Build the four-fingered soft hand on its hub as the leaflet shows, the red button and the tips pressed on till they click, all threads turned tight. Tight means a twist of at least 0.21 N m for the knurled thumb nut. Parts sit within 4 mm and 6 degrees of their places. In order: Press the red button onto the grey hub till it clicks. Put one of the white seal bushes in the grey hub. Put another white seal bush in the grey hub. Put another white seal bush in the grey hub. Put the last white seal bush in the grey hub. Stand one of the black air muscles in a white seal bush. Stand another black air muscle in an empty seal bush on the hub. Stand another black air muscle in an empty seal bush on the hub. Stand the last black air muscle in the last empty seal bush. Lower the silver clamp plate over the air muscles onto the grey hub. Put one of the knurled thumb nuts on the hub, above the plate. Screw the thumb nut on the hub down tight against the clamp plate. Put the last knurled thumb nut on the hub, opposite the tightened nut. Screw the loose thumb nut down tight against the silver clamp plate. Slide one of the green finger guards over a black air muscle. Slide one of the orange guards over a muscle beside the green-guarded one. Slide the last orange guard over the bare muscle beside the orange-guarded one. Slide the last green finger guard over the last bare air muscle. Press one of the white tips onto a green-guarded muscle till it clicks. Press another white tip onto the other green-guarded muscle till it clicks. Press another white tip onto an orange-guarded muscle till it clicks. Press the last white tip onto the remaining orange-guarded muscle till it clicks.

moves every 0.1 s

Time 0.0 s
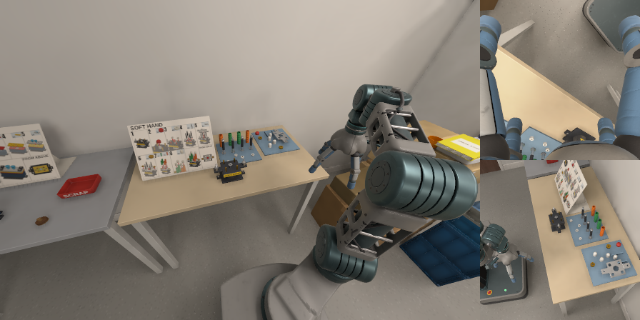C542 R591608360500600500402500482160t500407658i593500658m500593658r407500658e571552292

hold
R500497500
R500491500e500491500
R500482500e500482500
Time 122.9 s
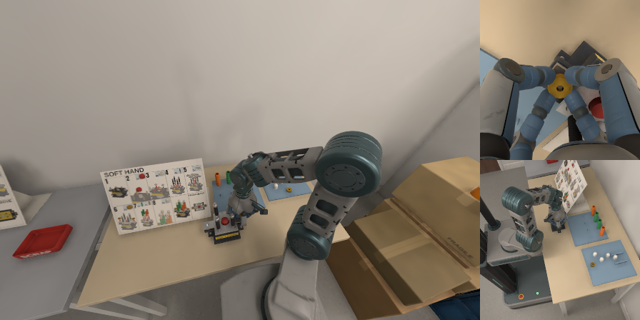C542 R503660338500600500400500494022t500479657i521500657m500521657r479500657e551552304

Ri483503492r517503492
Ri483503492r517503492
Ri483503492r517503492
Rt500509496i487502494m500487494r513502494
R500502500t500503499i496501498m500496498r504501498
R501502500499500501500t500499500i501500500m500501500r499500500
R501502500499499502500t500497500i503500500m500503500r497500500
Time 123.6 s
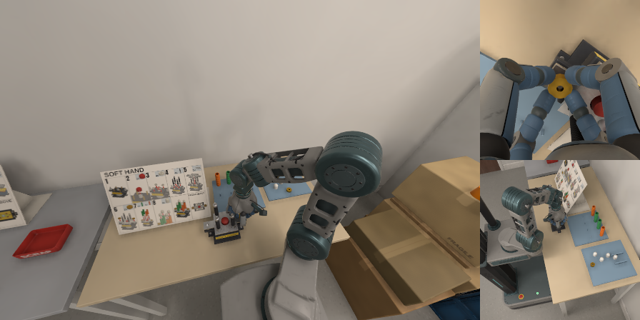C542 R503660338499600500400499497024t500479657i522500657m500522657r478500657e551552304

R501503500499499503500t500495500i505500500m500505500r495500500
R502503500499498504500t500482500i518500500m500518500r482500500
R504503501499497506500t500478500i522500500m500522500r478500500
R504503501499496509500t500483500i517500500m500517500r483500500e514502497
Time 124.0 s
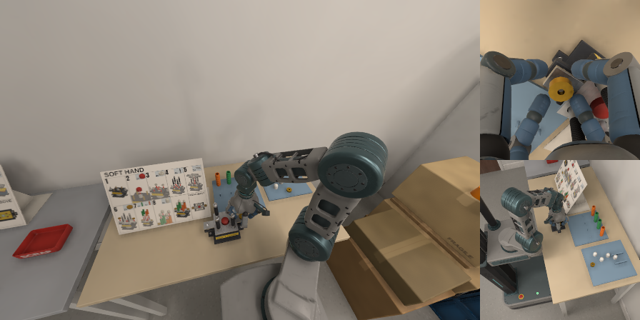C542 R504661338493600498400493493054t500463657i536500658m500536657r464500658e553552303

R505504501498496512500
R507505500498495513500
R506506502498494514500
R505507502498494514500
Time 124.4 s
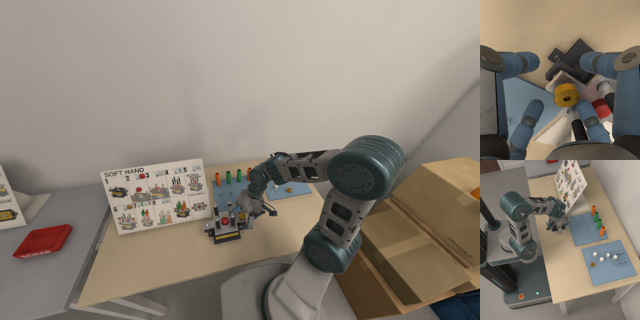C542 R505663338476597494404476486070t500455657i544500657m500544657r456500657e559553303

R507506502499495514500
R506505502499496513500
R505504503500496511500e510507506
R507503508500498507500
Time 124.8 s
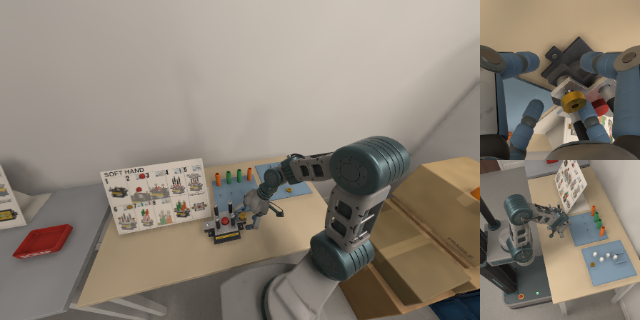C542 R507665339459591491411458480070t500455657i544500657m500545657r456500657e562554305

R510501512
R512500516m500499500
R517500514m500496500
R525500505m500494499
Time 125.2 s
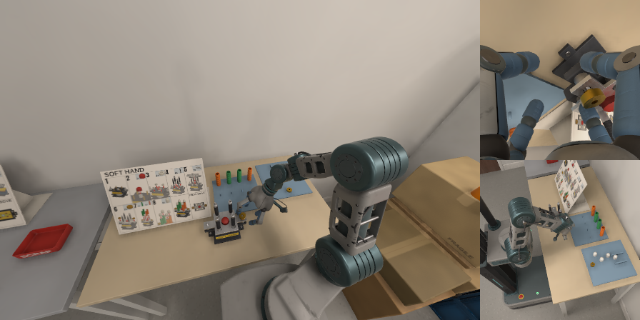C542 R511665344457590490413456480075t500455657i544500657m500550658r456500657e564556308

R529500493m500492499
R519501478m500491499
R505501467m500493499
R490500476m500499500
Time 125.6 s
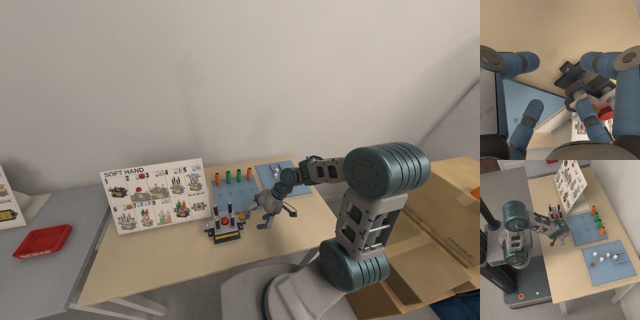C542 R519666338457590491413456480068t500455657i544500657m500542657r456500657e568555302

R484500487m500502500e497501493
R481500496
R482499501m500503500
R485500510
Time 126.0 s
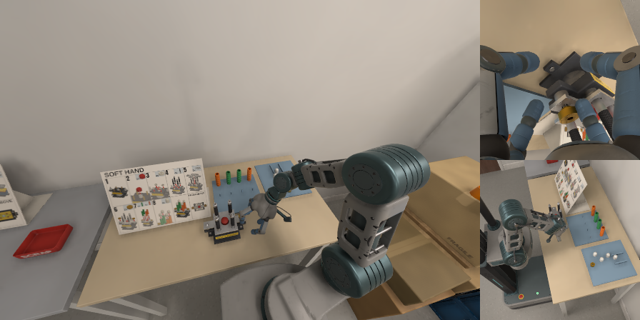C542 R512666335457590490412456480068t500455657i544500657m500542657r456500657e566555302

R490500518500500500500m500504500
R498500519m500501500
R503500519
R508500516m500495500
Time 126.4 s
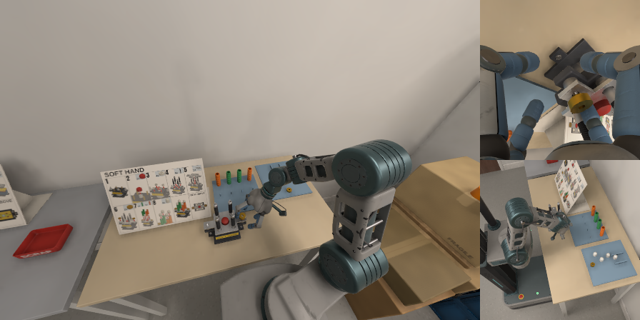C542 R509666340457590490413456479076t500455657i544500657m500551658r456500657e564556307

R513500513m500493499
R517500507m500491499
R520500500m500488498
R520500491m500487498
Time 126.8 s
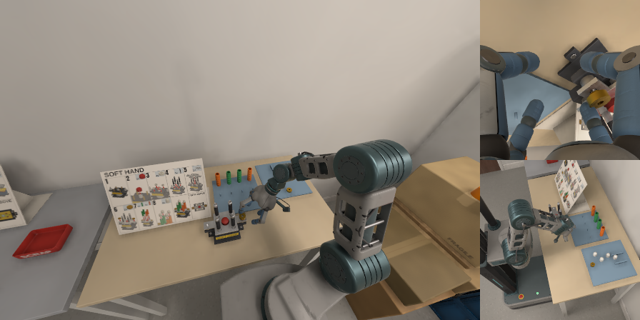C542 R515666345457590491412456481076t500455657i544500657m500550658r456500657e566557307

R518500483m500488498
R509501475m500492499
R499500478m500500501
R491500484m500504501
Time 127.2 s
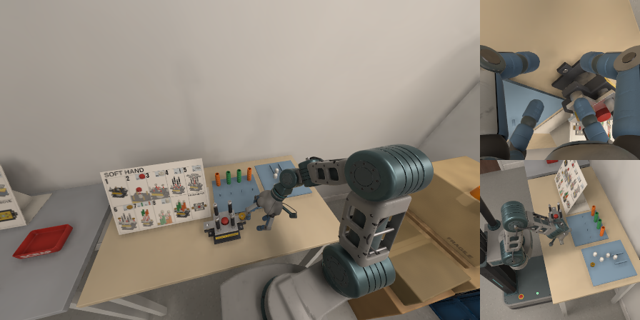C542 R519666337457590490412456480065t500455657i544500657m500539657r456500657e568555301

R485500490m500505501
R481500496m500504500
R482500502
R486500510m500503500
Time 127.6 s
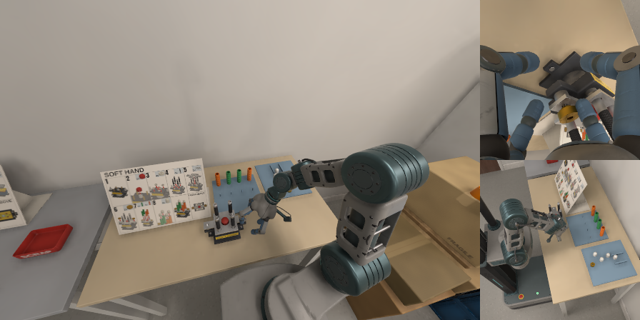C542 R512666335457590490412456480068t500455657i544500657m500542657r456500657e566555302

R490500517m500504500
R496499520
R503499519m500499500
R509500516m500496500
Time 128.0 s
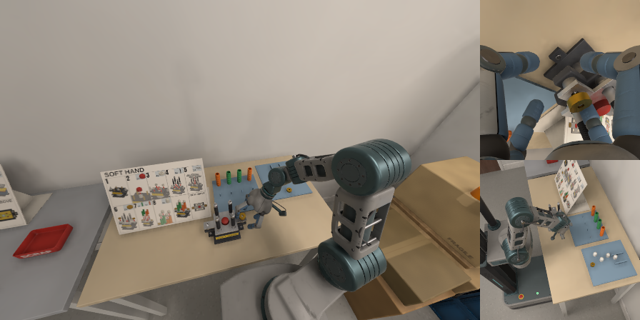C542 R509666341457590490412456479076t500455657i544500657m500551658r456500657e564556307

R513500513m500494499
R517500507m500491499
R520500500m500489498
R521500491m500487498
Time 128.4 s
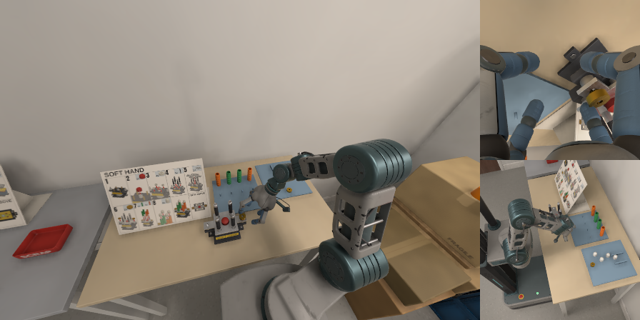C542 R515666345457590491412456481076t500455657i544500657m500551658r456500657e566556307

R518500483m500488498
R510501475m500491498
R500500478m500499500
R490500484m500504501
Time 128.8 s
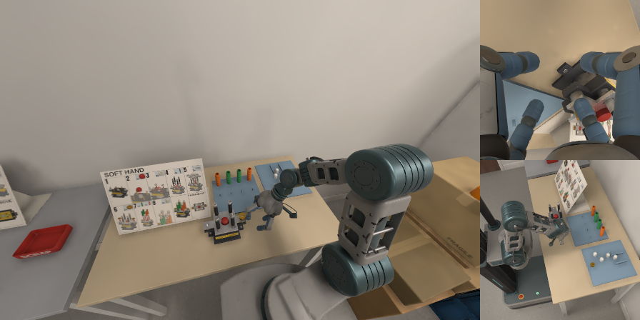C542 R519666337457590491412456480065t500455657i544500657m500539656r456500657e568555301

R484500490m500505501
R482500496
R482500502m500504501
R486500510m500504501
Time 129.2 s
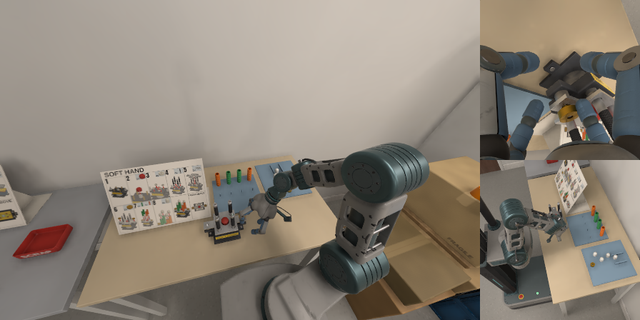C542 R512666335457590490412456480068t500455657i544500657m500542657r456500657e565555302

R490500517
R496500520
R503500519
R509500516m500496499
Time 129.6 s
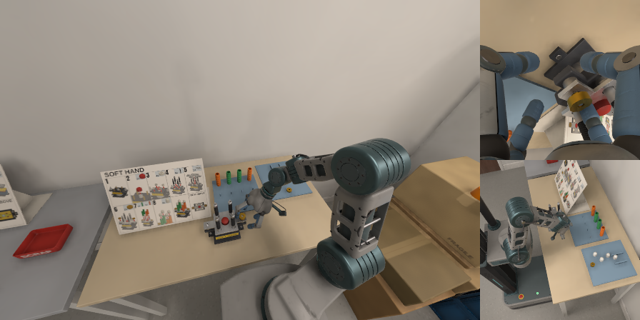C542 R509666341457590490413456479076t500455657i544500657m500551658r456500657e563556307

R513499513m500494499
R517500507m500491498
R520500500m500489498
R520500491m500488498
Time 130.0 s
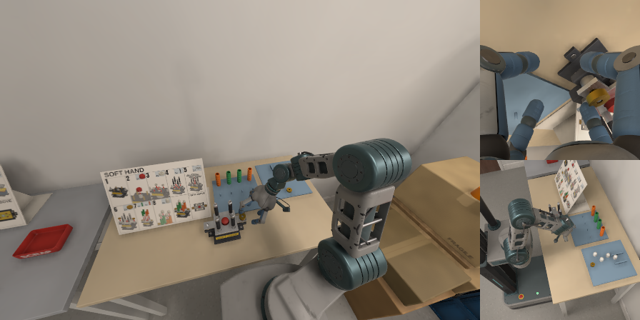C542 R515666345457590491412456481075t500455657i544500657m500550658r456500657e566556307

R518500483m500489498
R509501475m500492499
R500500478m500500501
R492500482m500504501e500499487
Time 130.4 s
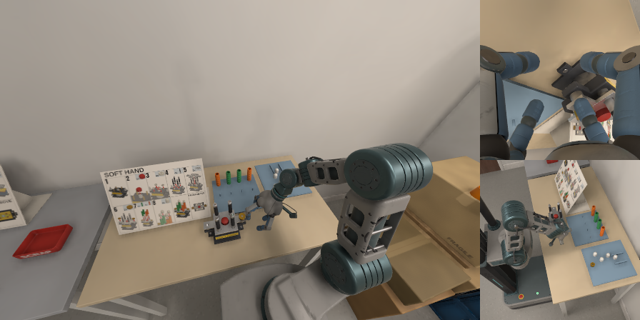C542 R519666337457590491412456480065t500455657i544500657m500539656r456500657e568555302

R488500485m500505501e499501490
R491500491
R496500497
hold
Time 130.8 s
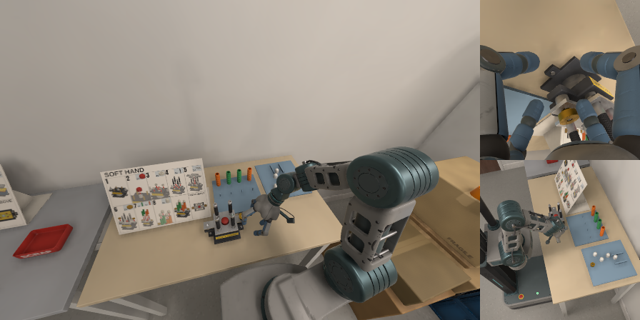C542 R515666333457590490412456480069t500455657i544500657m500544657r456500657e568555299

hold
R492499504
R484499508
R484500513
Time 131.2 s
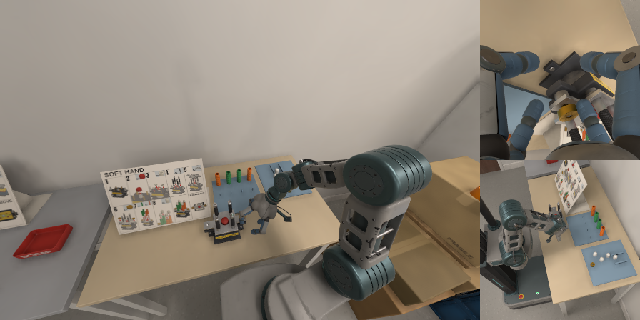C542 R513666334457590490412456480069t500455657i544500657m500544657r456500657e566555301

R489500517m500501500
R497500519
R503500519
R509500516m500495499
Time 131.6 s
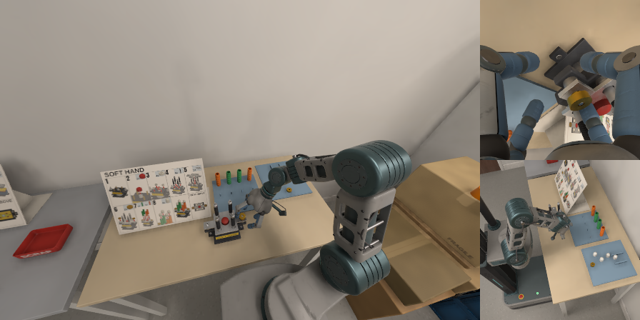C542 R509666341457590490412456479076t500455657i544500657m500550658r456500657e564557306

R513499512m500493499
R517499507m500490498
R520500500m500488498
R520501491m500487498
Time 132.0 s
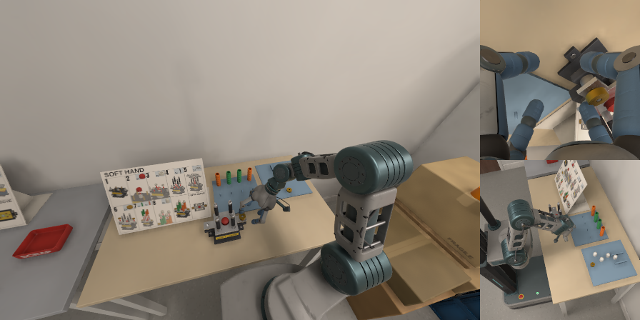C542 R514666345457590491412456480076t500455657i544500657m500550658r456500657e566557307

R518501483m500489498
R509501476
R499500478m500501500
R487500482m500505501
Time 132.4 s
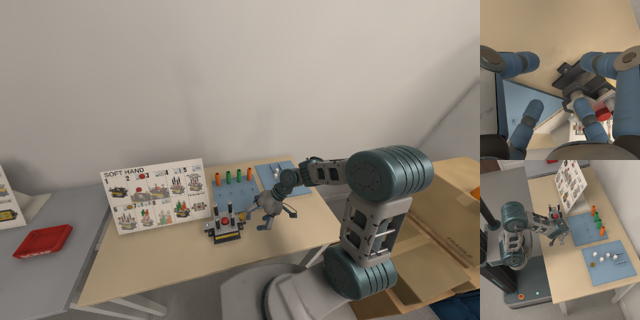C542 R519666337457590490412456480064t500455657i544500657m500538656r456500657e568555301

R479500488m500506501
R480500499
R487500509m500503501
R494499518m500503501
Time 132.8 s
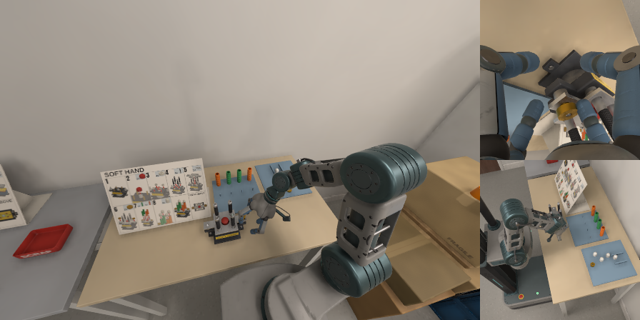C542 R511666335457590490412456479070t500455657i544500657m500544657r456500657e565555302

R499499524
R503499528
R508500527m500491498
R517500518m500489498
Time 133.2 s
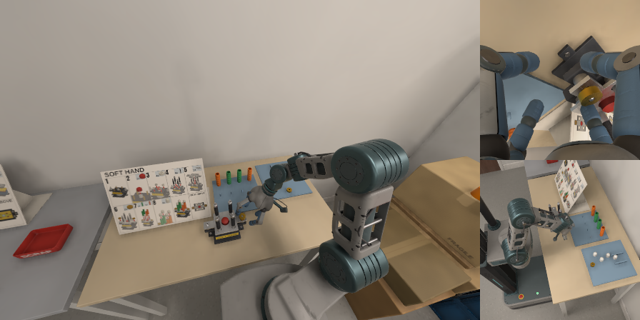C542 R511666345457590490412456480077t500455657i544500657m500551658r456500657e564557308

R523500507m500490498
R522500491m500497500
R517500479m500501500
R506500471
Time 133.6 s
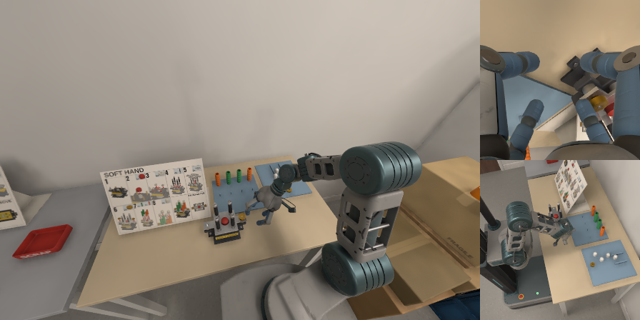C542 R520666343457590490412456480069t500455657i544500657m500543657r456500657e568556305

R495500471
R483500480
R476500491
R479500502
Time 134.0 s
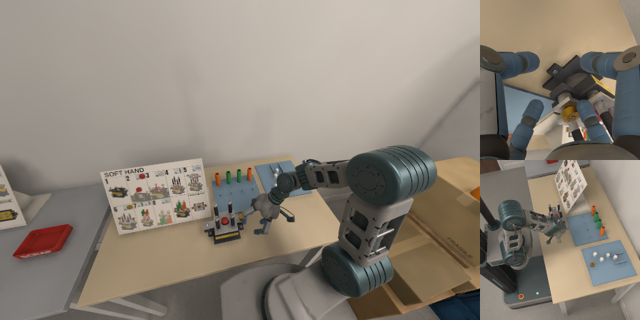C542 R514666334457590491412456480070t500455657i544500657m500545657r456500657e567555300

R487500511
R495500517e497506511
R499500523m500499500
R504499527m500494499
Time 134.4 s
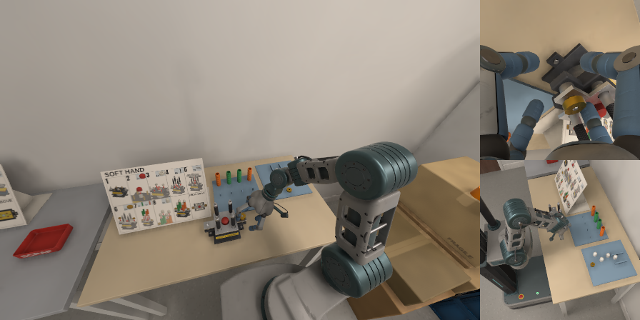C542 R511666338458590490413456479077t500455657i544500657m500552658r456500657e565556305

R508499527m500489499
R516500518m500487498
R523500506
R522500491m500499500
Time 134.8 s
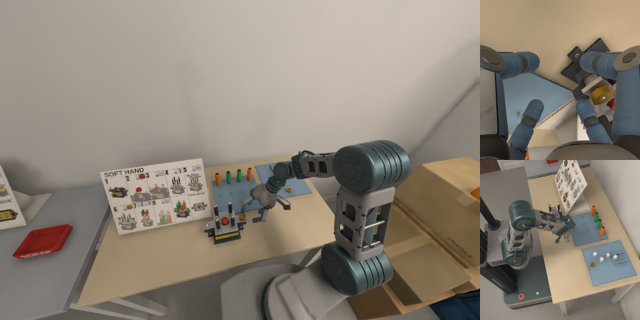C542 R516666347457590490412456480068t500455657i544500657m500542657r456500657e566558308

R517500479
R506500472m500503501
R495500471
R483500480
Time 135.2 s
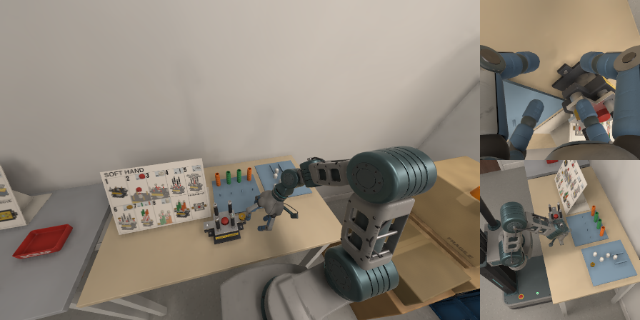C542 R519666337457590491412456480070t500455657i544500657m500544658r456500657e569555300

R476500491
R479500502
R487500510
R495500517
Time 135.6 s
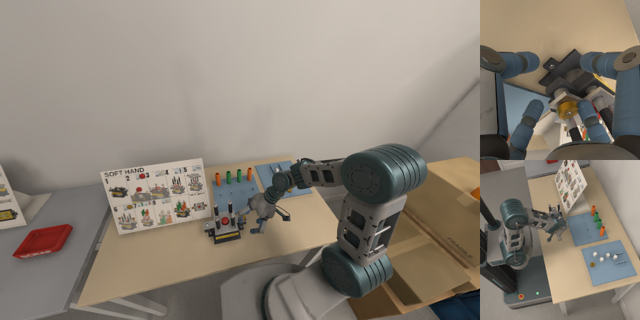C542 R511666335458590490412456480071t500455657i544500657m500546658r456500657e565555302

R499500523
R503499528m500495499
R508499527m500490498
R517500518m500487497
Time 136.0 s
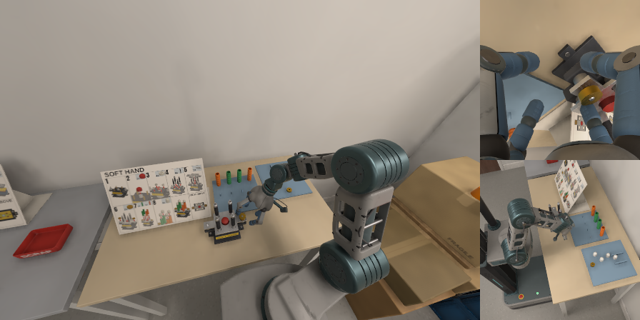C542 R512665345457590490412456480075t500455657i544500657m500549658r456500657e564557308

R523501506m500491498
R522500491m500498500
R516500478m500502501
R505500471
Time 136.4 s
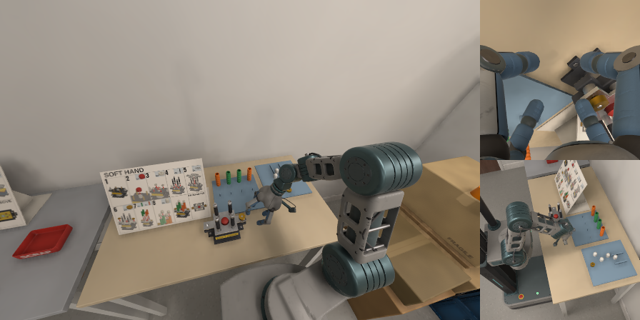C542 R520666343457590490412456480068t500455657i544500657m500542657r456500657e568556305

R496500471
R488500479
R483500489
R476500499
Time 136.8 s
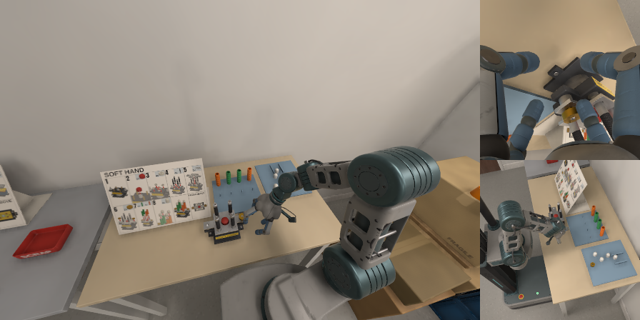C542 R516666334457590491412456480070t500455657i544500657m500544657r456500657e568555299

R473500505
R479500511
R488499514500499499500
R494497509502497494500
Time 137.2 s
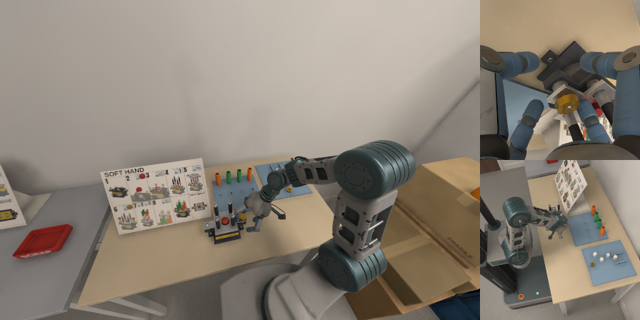C542 R507666337458590490412457480070t500455657i544500657m500544657r456500657e563555305

R495496502504496490500
R495496499504497492500
R498498500
hold
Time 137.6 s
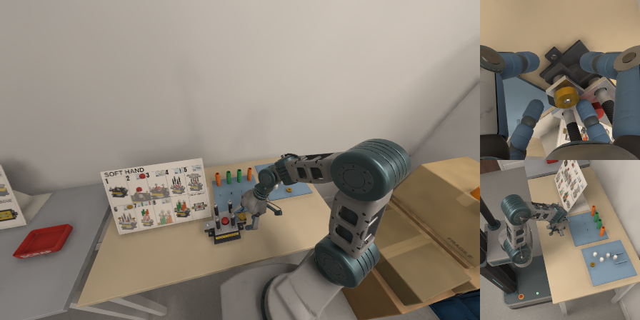C542 R506664338468594492409467474070t500455657i544500657m500544657r456500657e561554303

hold
R497498499502497494500t500504500i495500500m500495500r505500500
R495495499504495488500
R493494499505494485500t500504500i495500500m500495500
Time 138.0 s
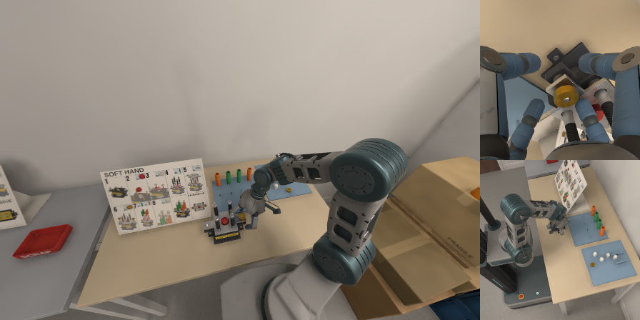C542 R505664338476597494408475470064t500458657i541500657m500541657r459500657e559554302

R493494498505494485500t500504500i495500500m500495500r505500500
R493495498504493485500t500504500i495500500m500495500r505500500
R493495498504494486500t500504500i495500500m500495500
R495497499503496491500t500504500i495500500m500495500r505500500
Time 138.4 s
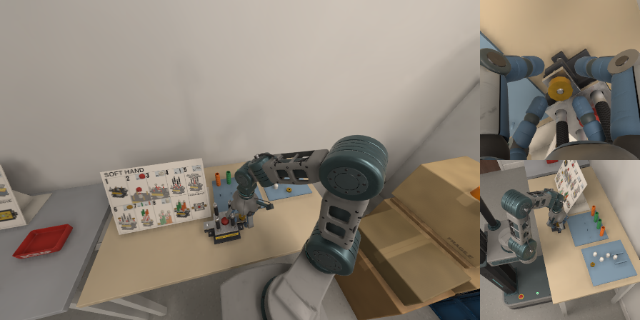C542 R503661337497600499408497461054t500463657i536500657m500536657r464500657e553554303

Rt500504500i495500500m500495500r505500500
Rt500504500i495500500m500495500
Rt500504500i495500500m500495500r505500500
Rt500504500i495500500m500495500r505500500
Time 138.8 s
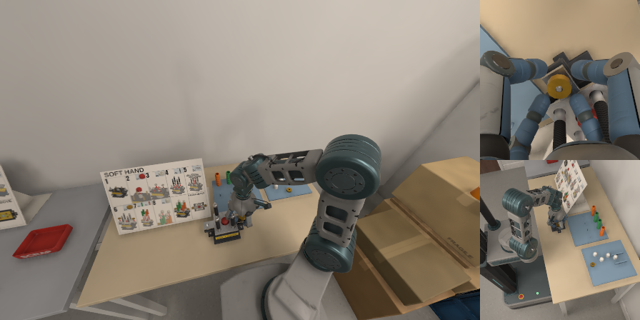C542 R503661337500600500409500459044t500467657i530500657m500530657r469500657e551554304

Rt500504500i495500500m500495500
Rt500504500i495500500m500495500r505500500
Rt500504500i495500500m500495500r505500500
Rt500504500i495500500m500495500
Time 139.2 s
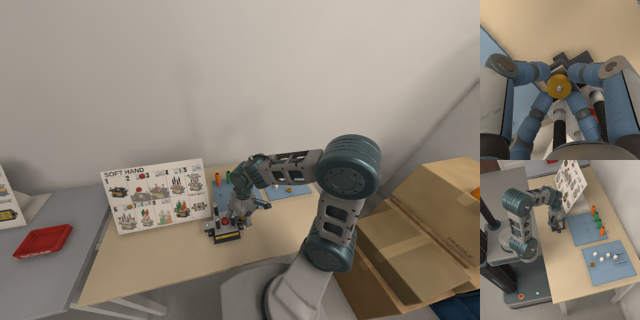C542 R503661337500600500409500459033t500472657i525500657m500524657r474500657e552554304

Rt500504500i495500500m500495500r505500500
Rt500504500i495500500m500495500r500500501
Rt500504501i501500500m500500499r499500500
Rt500500499i498500499m500498499r503500499
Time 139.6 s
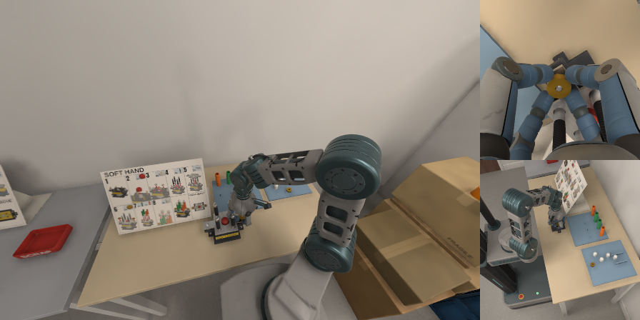C542 R503661337500600500409500459027t500477658i522500658m500522658r475500658e552554304

R500500500500502500500t500511495i480500490m500480490r521500490
R500500500500511500500t500522487i464500477m500464477r537500477
R500500500500520500500t500525485i460500472m500460472r540500472e500503498
R500499500499525500500t500519489i468500479m500467479r533500479
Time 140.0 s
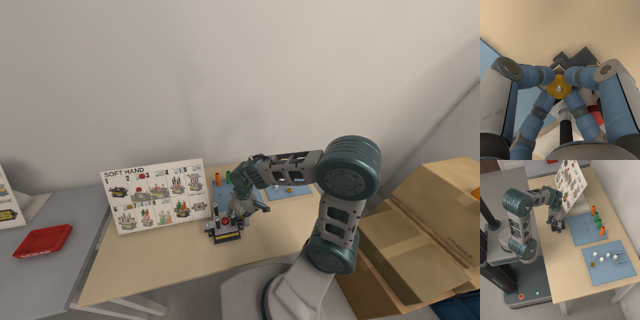C542 R503661337500600500402500478022t500479656i519500657m500520657r479500657e552554303

R501499500500525500500t500521487i464500475m500464475r536500475
R501499500500516500500t500524486i461500471m500460471r540500471
Rt500527483i457500466m500457466r543500466
Rr543500467
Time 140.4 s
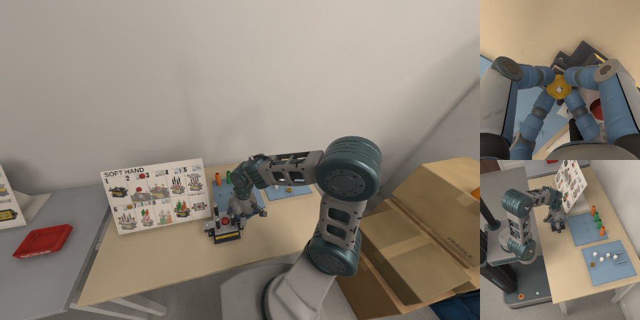C542 R503661337499600500400499496022t500479655i519500657m500520657r479500657e552554303

hold
Rt500520488i466500477m500466477r535500477
Rt500507497i487500494m500487494r513500494
Rt500499500i501500500m500501500r499500500
Rt500497500i503500500m500503500r497500500
Rt500495500i505500500m500505500r495500500
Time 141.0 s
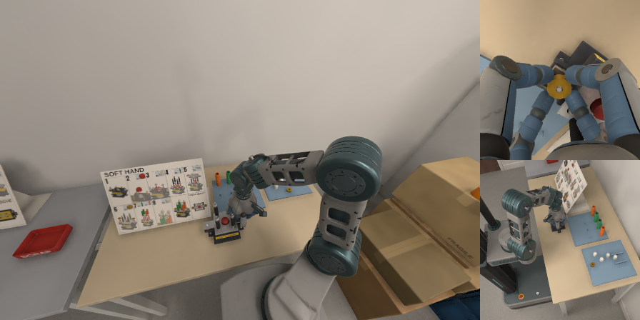C542 R503661337500600500400500496028t500476656i522500657m500523658r476500658e552554303

R500500500t500491501i510500500m500509500r492500500
Rt500494502i509500500m500510500
Ri506500500m500506500r496500500
Rm500502500
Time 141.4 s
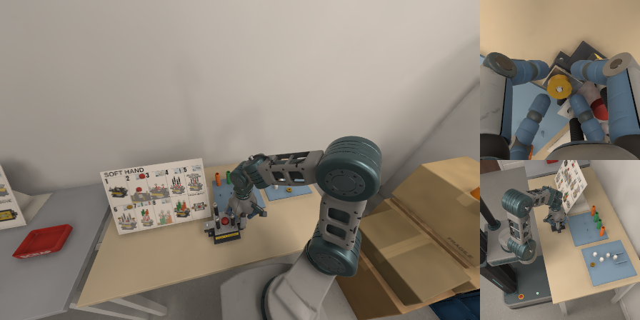C542 R503661337500600500400500497043t500469658i531500657m500532658r469500657e552554303

hold
hold
R500500500500479500500
R500500500500461500500t500499500
R500500500500470500500
